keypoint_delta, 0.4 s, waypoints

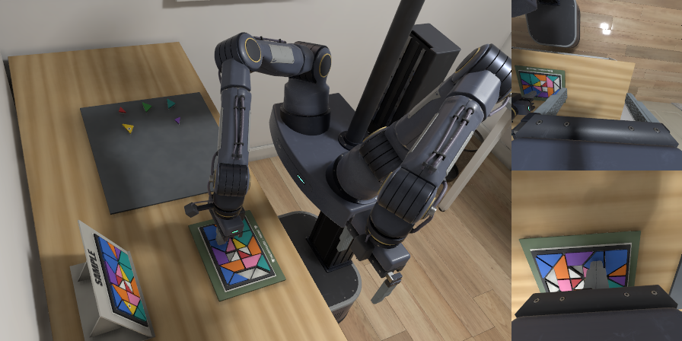R 71 964 681, 1 100 0, -43 0 90, 0. L 323 728 472, 0 100 0, 43 0 -90, 110. Base. Camera 1000, 12 71 69, 99 -16 0

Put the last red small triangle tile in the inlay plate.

R499506501 B500500500
